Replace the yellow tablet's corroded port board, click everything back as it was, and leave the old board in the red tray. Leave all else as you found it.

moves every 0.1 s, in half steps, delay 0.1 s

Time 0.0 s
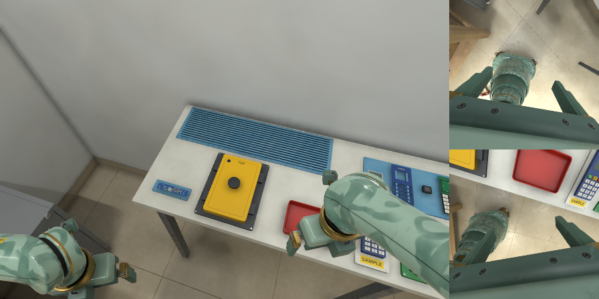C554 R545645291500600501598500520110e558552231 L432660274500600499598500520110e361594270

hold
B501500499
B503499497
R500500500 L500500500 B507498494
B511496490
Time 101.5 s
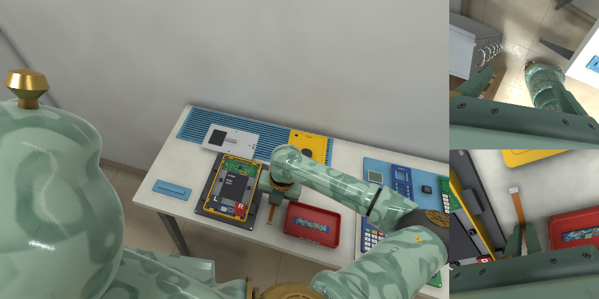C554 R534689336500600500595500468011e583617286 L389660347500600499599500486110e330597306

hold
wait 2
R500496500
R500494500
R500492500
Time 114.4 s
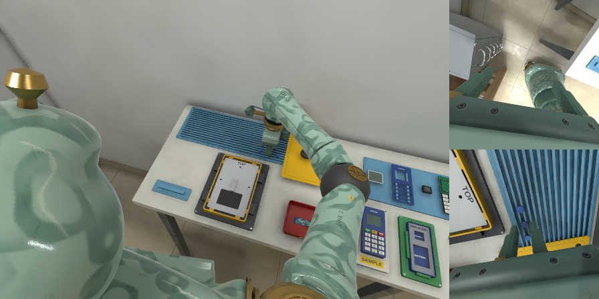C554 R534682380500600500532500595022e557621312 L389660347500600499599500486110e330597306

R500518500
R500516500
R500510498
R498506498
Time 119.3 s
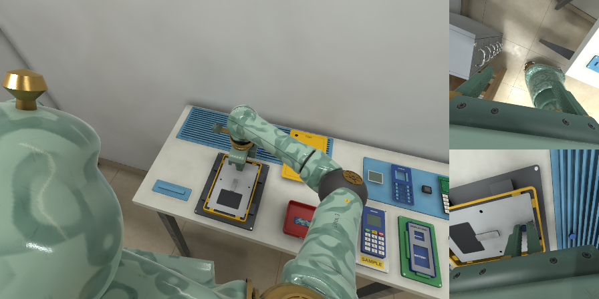C554 R509684365500600500532500595022e557624311 L389660347500600499599500486110e330597306

hold
hold
R500488500
R504478502
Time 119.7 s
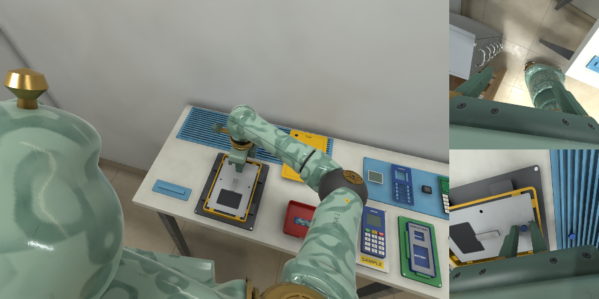C554 R509684365500600500532499595023e557624311 L389660347500600499599500486110e330597306

R520474518
R538478539
R556488557
R567500566
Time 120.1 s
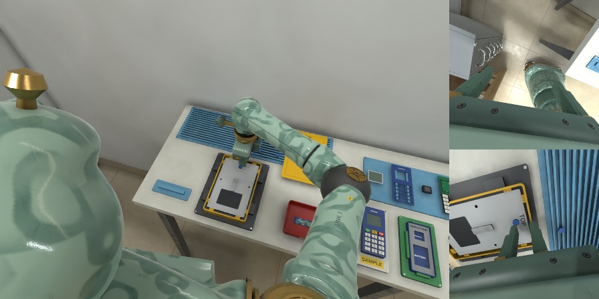C554 R513679369500600500532500595023e557622312 L389660347500600499599500486110e330597306

R559512559500500500500
R545522546
R525516525
hold
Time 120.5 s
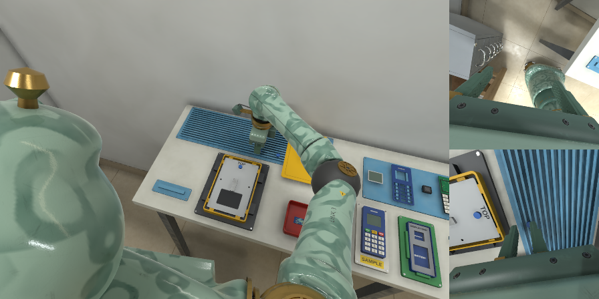C554 R525682382500600499531501595023e552621315 L389660347500600499599500486110e330597306

hold
hold
R500510500
R500518500
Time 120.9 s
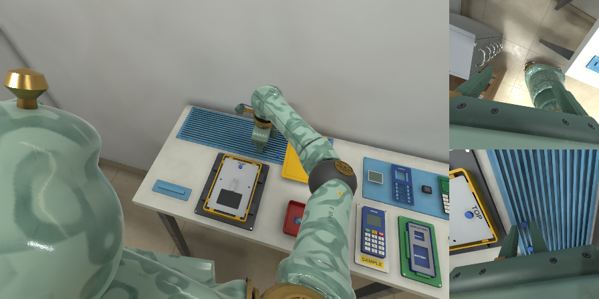C554 R526682383500600500532500595023e551621315 L389660347500600499599500486110e330597306

R498518498
R500512498
hold
R500502500
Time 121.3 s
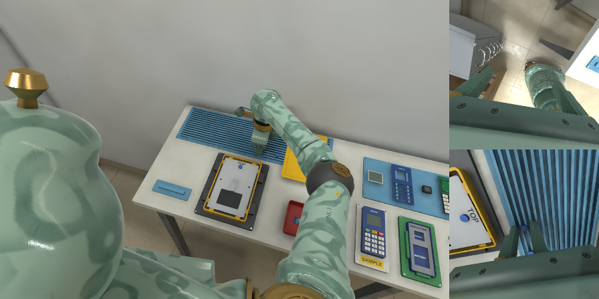C554 R526686383500600500532500595023e550623315 L389660347500600499599500486110e330597306

R500500500500500500478
hold
hold
hold
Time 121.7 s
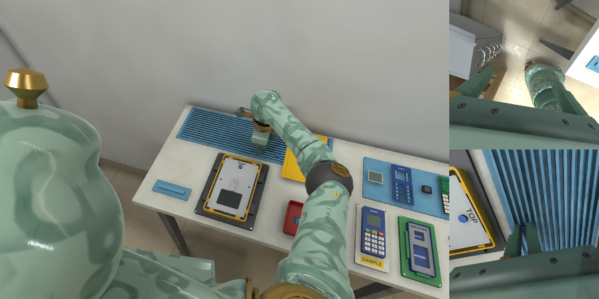C554 R526686383500600500532500595011e550623315 L389660347500600499599500486110e330597306

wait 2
R500494498
R500490498
R500488500
R496486498
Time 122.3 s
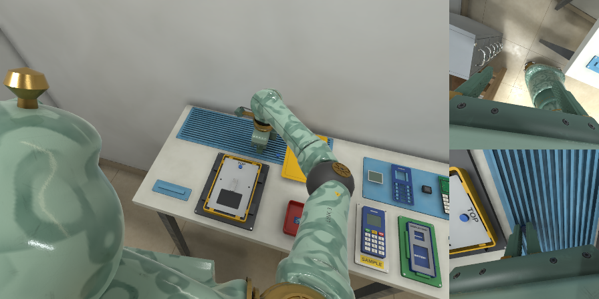C554 R526685383500600500531500595010e551623315 L389660347500600499599500486110e330597306

R480482484
R464478467
R446482449
R433488440
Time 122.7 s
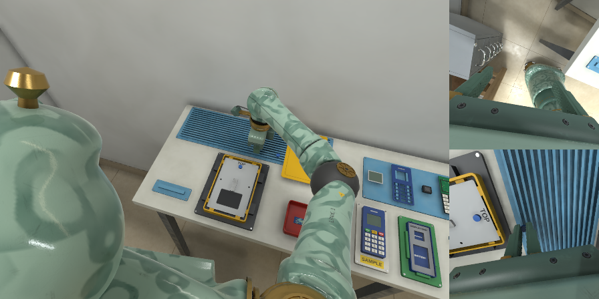C554 R522682380500600500532499595010e553622314 L389660347500600499599500486110e330597306

R427494435
R425496435
R425500435
R427504435
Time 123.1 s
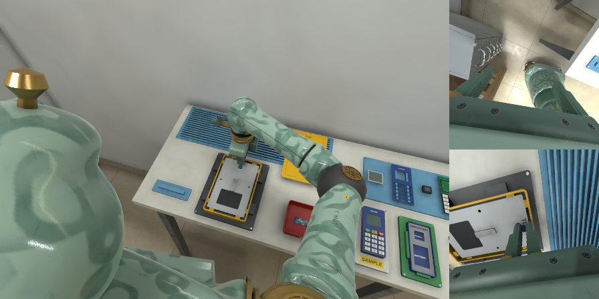C554 R508680367501600501532499595010e556622312 L389660347500600499599500486110e330597306

R436510444
R451514456
R473510475
hold
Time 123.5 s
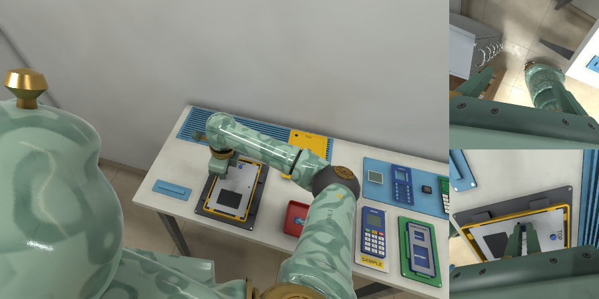C554 R494682355500600500532500595010e553624313 L389660347500600499599500486110e330597306

hold
hold
hold
R500502500
R500504500
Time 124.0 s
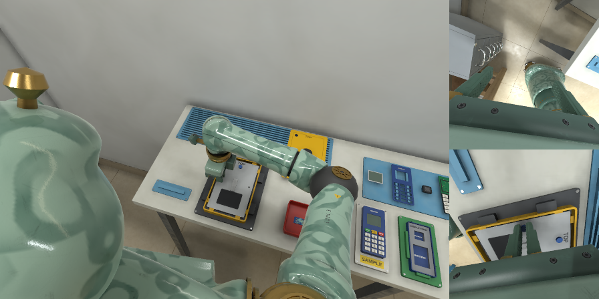C554 R493682354500600500532500595010e553625313 L389660347500600499599500486110e330597306

R500504500
R500504498
R500504498
R500504500
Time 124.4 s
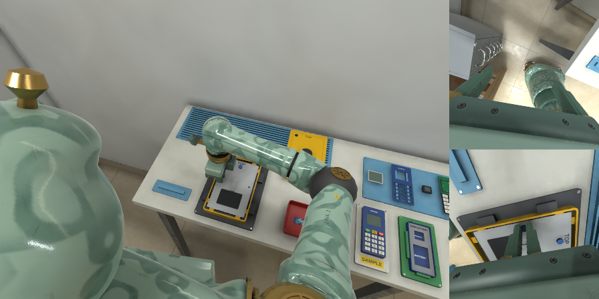C554 R493683354500600500532500595010e552625313 L389660347500600499599500486110e330597306

R500504500
hold
hold
R500508498
R500514498
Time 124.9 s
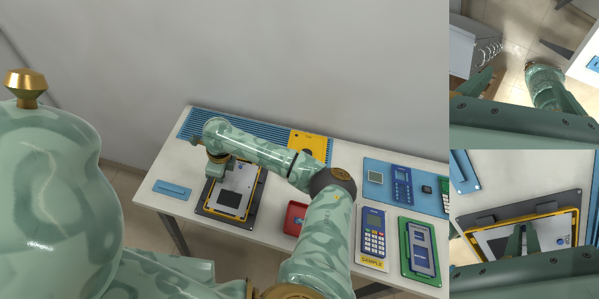C554 R493684354500600500532500595010e552626313 L389660347500600499599500486110e330597306

R500520498
R500526498
R500528498
hold
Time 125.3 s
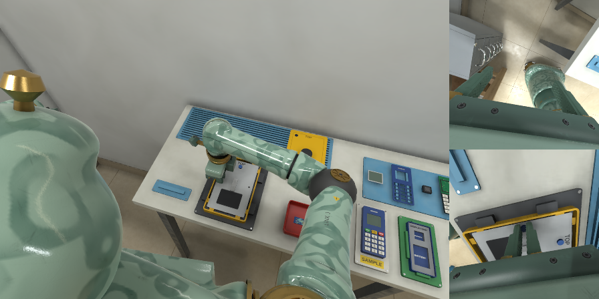C554 R493684354500600501532499595010e552626313 L389660347500600499599500486110e330597306

hold
R500514498
R500502498500500500513
R500500498
hold
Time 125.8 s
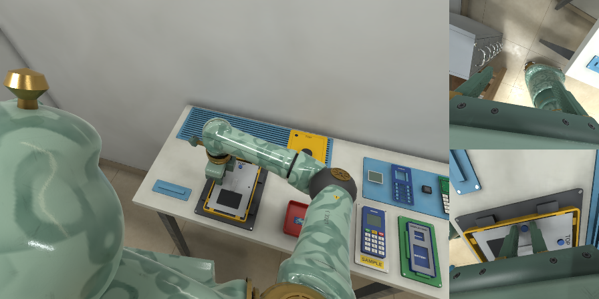C554 R493684354501600500531499595023e552626313 L389660347500600499599500486110e330597306

hold
R500498500
R500488500
R504478500
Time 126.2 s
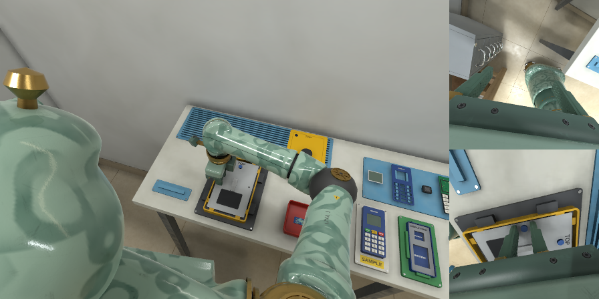C554 R493684354500600500532499595023e552626313 L389660347500600499599500486110e330597306

R523476511
R544482521
R567488532
R580492540
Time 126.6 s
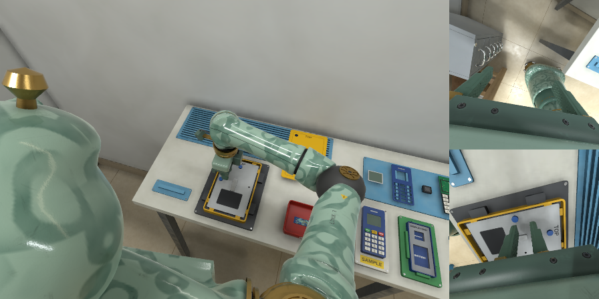C554 R500680357500600501531499595023e555623312 L389660347500600499599500486110e330597306

R586494540
R586498540
R584500540500500500500
R586502542
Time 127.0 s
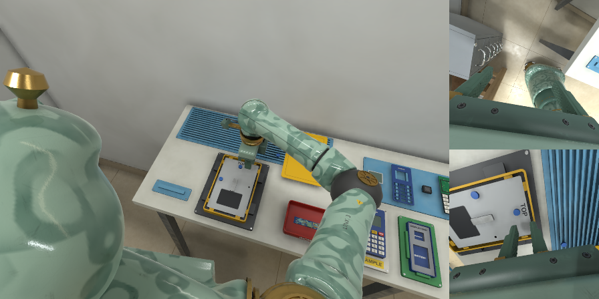C554 R518679366500600500531500595023e561621309 L389660347500600499599500486110e330597306

R586504542
R582508540
R571514533
R553518524
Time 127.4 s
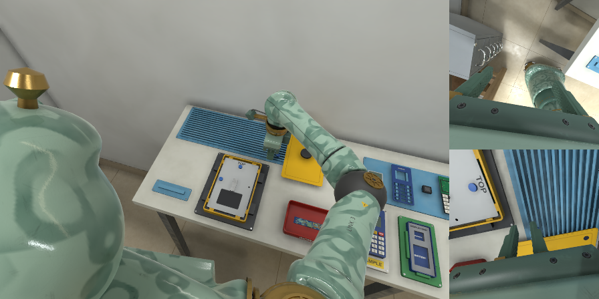C554 R536680375500600500531500595023e563621308 L389660347500600499599500486110e330597306

R529512513
hold
hold
R500500500500500500500
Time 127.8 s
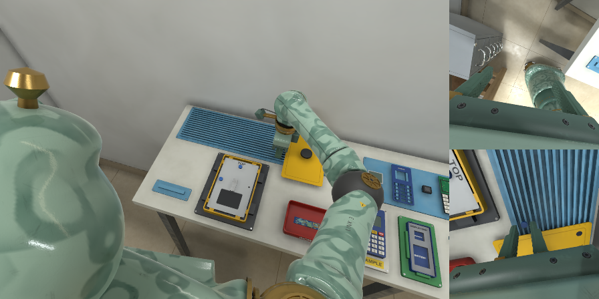C554 R541682378500600500531500595023e562621308 L389660347500600499599500486110e330597306

R500500500
hold
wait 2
R500508500
R500516500
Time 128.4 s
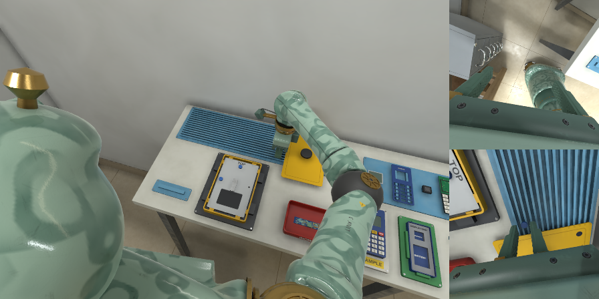C554 R541682378500600500531500595023e562621309 L389660347500600499599500486110e330597306

R500516498
R500512498
hold
hold
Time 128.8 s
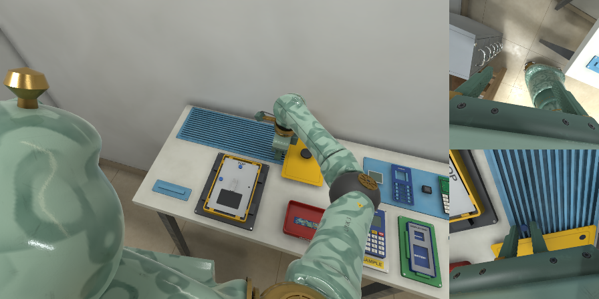C554 R541686378500600500532500595023e561623309 L389660347500600499599500486110e330597306

R500500500500500500478
hold
hold
R500498498
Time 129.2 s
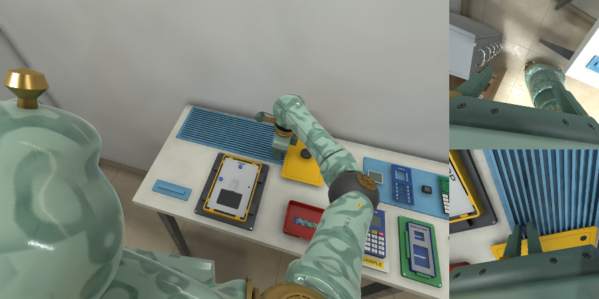C554 R541686378500600500531500595011e561623309 L389660347500600499599500486110e330597306

hold
hold
hold
R500496500
R500492500
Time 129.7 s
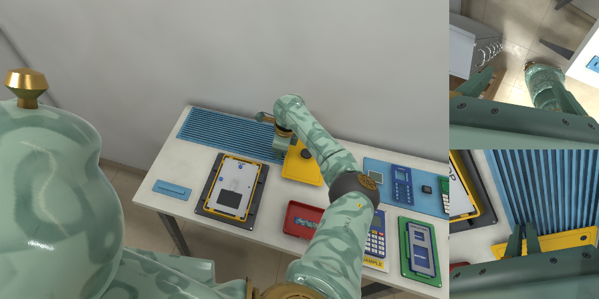C554 R541686378500600500531500595010e561623309 L389660347500600499599500486110e330597306

R500486500
R498484496
R486480482
R470480466
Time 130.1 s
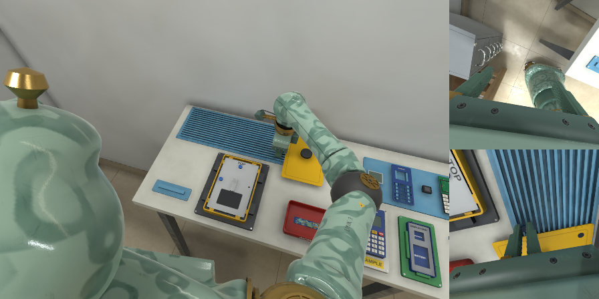C554 R541683377500600500532500595010e562622308 L389660347500600499599500486110e330597306

R456482448
R445488435
R442492431
R442496429
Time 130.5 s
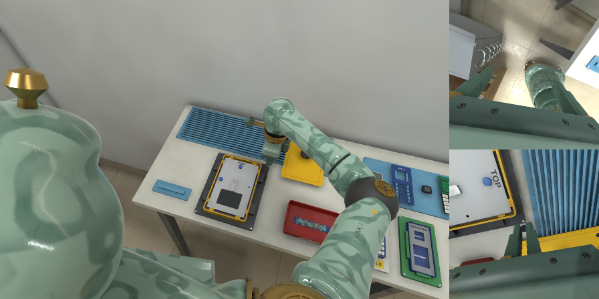C554 R531680366500600501532499595010e567621304 L389660347500600499599500486110e330597306

R440500428
R442504431
R451510442
R461514455
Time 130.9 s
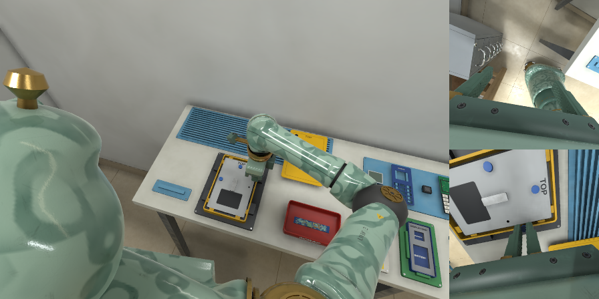C554 R519680351500600501531499595010e570622301 L389660347500600499599500486110e330597306

R479510475
hold
R498500498
hold
hold
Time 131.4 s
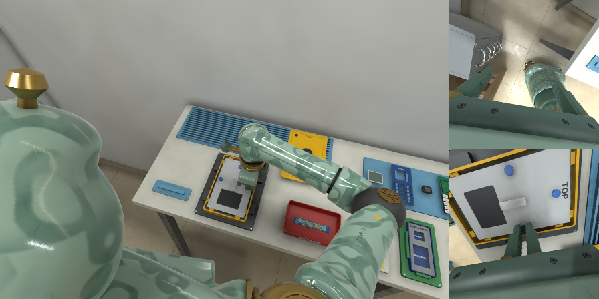C554 R515682347500600500532500595010e570623300 L389660347500600499599500486110e330597306

hold
R500502500
R500504500
R500504500
R500504498
R500504498
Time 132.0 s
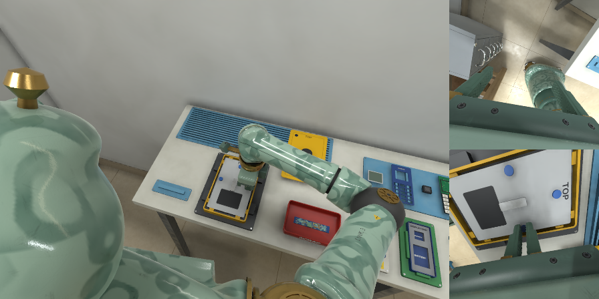C554 R515683347500600500531500595010e570624301 L389660347500600499599500486110e330597306

R502504500
R500502500
hold
hold
R500508498
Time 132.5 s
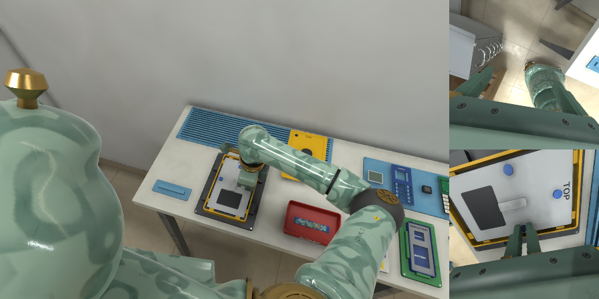C554 R515684347500600500531500595010e570624300 L389660347500600499599500486110e330597306

R500514498
R500520498
R500526498
R500528498
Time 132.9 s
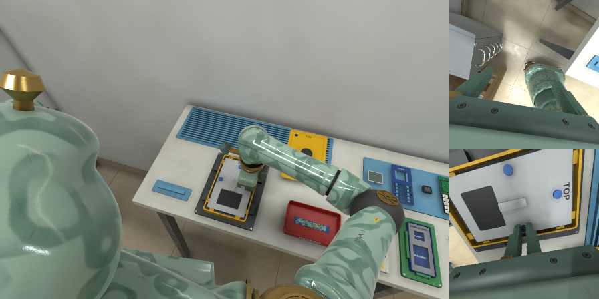C554 R515684347500600501531499595010e570624300 L389660347500600499599500486110e330597306

hold
hold
R500530498
R500532498
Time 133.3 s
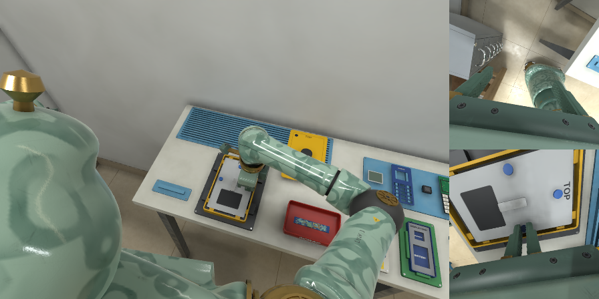C554 R515684347500600501531500595010e570625300 L389660347500600499599500486110e330597306

R500534498
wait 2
R500518498
R500504498498500500513
R500500500
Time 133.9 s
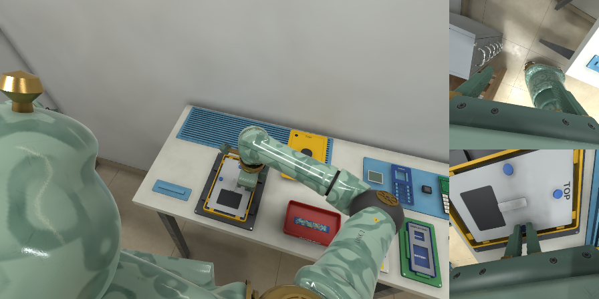C554 R515684347500600501531499595010e570625300 L389660347500600499599500486110e330597306

hold
hold
R498498500
R498488498
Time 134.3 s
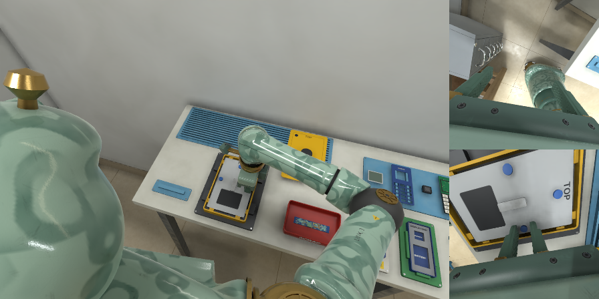C554 R515684347500600500531500595023e570624300 L389660347500600499599500486110e330597306

R504476500500500500533
R523472513
R545474528
R567478542
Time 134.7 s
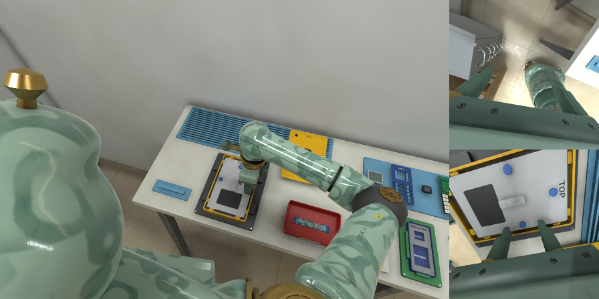C554 R517680348500600500531500595056e571622300 L389660347500600499599500486110e330597306

R581484550
R586488553
R590492555
R590496557502500500500
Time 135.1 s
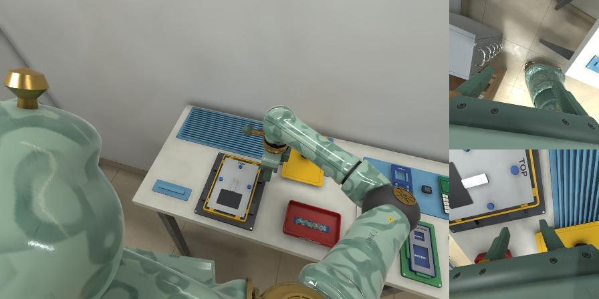C554 R533676358500600499531501595056e574619299 L389660347500600499599500486110e330597306

R588498555
R590500555
R588504555
R575510547
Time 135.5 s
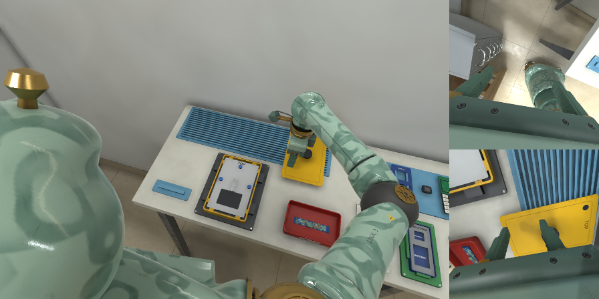C554 R552676370499600500531501595056e572618301 L389660347500600499599500486110e330597306

R556514535
R532508520
hold
hold
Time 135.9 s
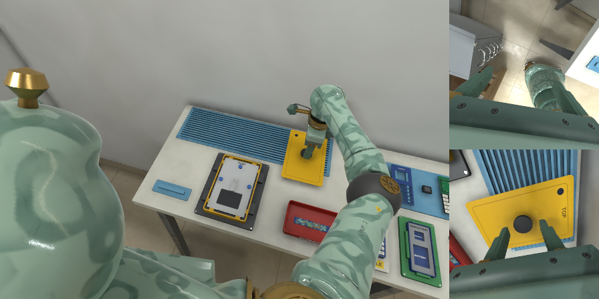C554 R565678378499600500531501595056e567618306 L389660347500600499599500486110e330597306

hold
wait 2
R500500500
hold
R500500500
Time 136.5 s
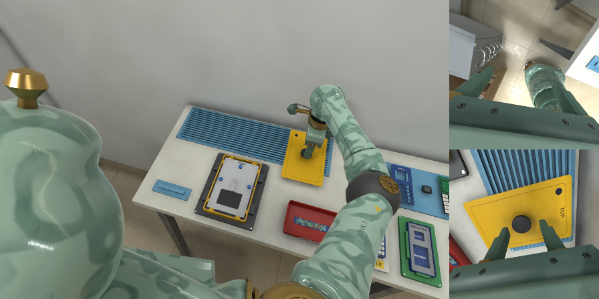C554 R565678378500600500531500595056e567618306 L389660347500600499599500486110e330597306

R500500500
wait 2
R496504496500498500500
R495512491
R499518492
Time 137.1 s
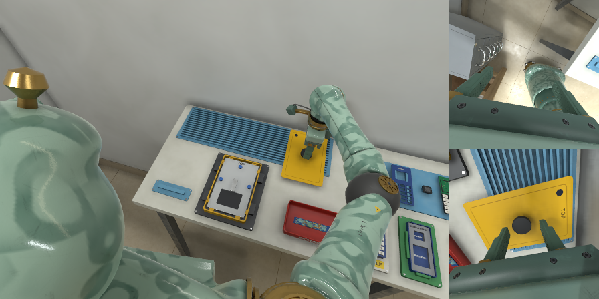C554 R564679378500600500531500595056e567618306 L389660347500600499599500486110e330597306

R500520496
R498518500
R498514500
hold
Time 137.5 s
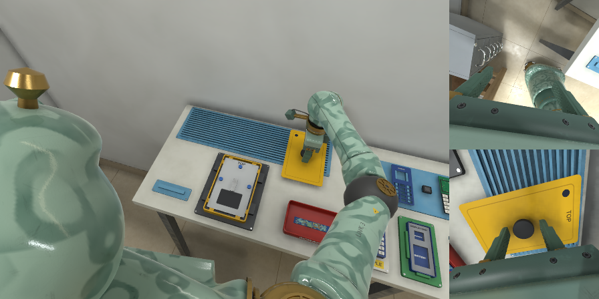C554 R564683377500600500531500595056e567620305 L389660347500600499599500486110e330597306

R500502498
R500500498500500500460
R500500500500500500460
R500498500500500500460
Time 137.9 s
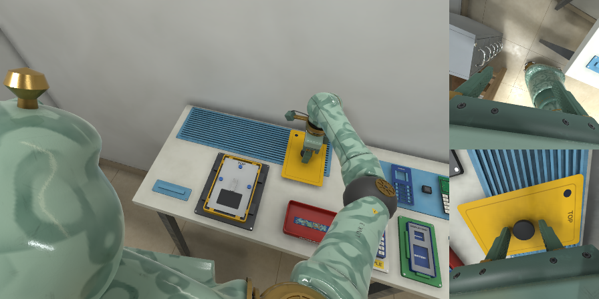C554 R564684377500600500531500595039e567621305 L389660347500600499599500486110e330597306

R500498500500500500490
R500498500500500500490
R500498498500500500490
hold
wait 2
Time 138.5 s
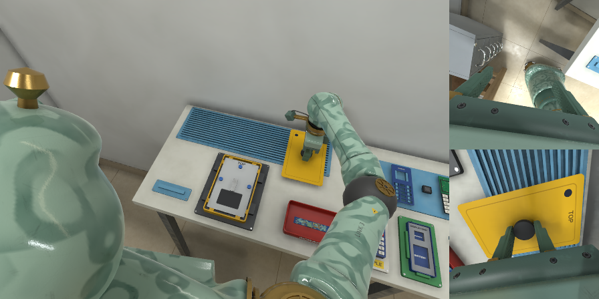C554 R564684377500600500531500595037e567621305 L389660347500600499599500486110e330597306

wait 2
R498496500
R498494500
R500492500
R498490498
R477484487
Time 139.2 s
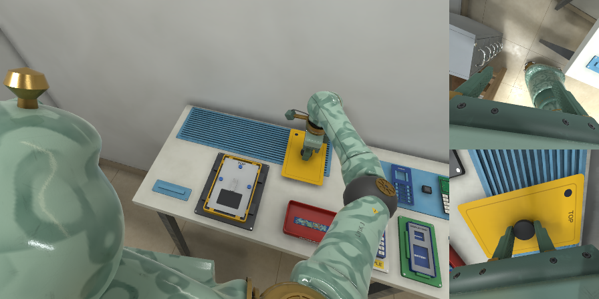C554 R564683377500600500531500595037e567620305 L389660347500600499599500486110e330597306

R454478476
R432478466
R416482460
R408488457
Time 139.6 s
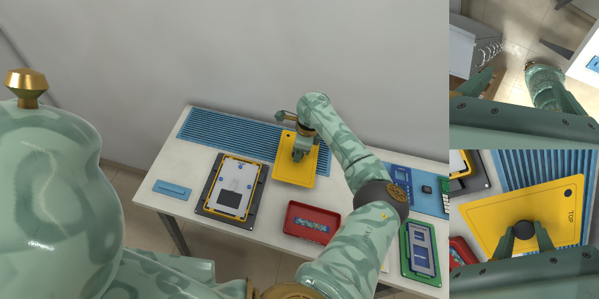C554 R553679372500600501531499595037e570620302 L389660347500600499599500486110e330597306

R409492455
R409494455
R407496455
R406498457500502500500
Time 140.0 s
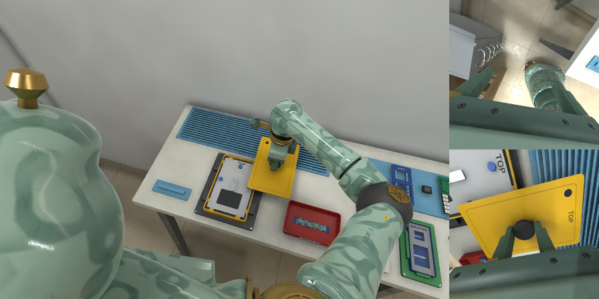C554 R534677363500600501531499595037e572620301 L389660347500600499599500486110e330597306

R407500455
R409500455
R408502457
R422508463
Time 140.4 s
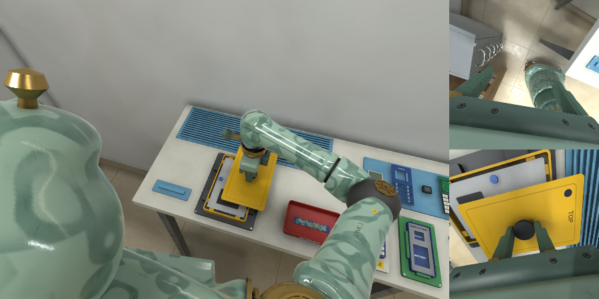C554 R514678353501600501532499595037e568621304 L389660347500600499599500486110e330597306

R441512471
R468508484
R489502495
hold
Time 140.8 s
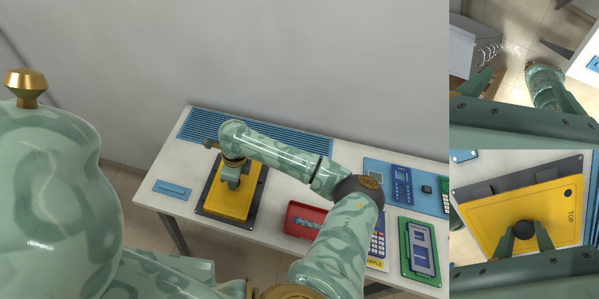C554 R503680348500600500532499595037e563623307 L389660347500600499599500486110e330597306

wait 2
R500500498500502500500
R498502498
R498502498
R500504498
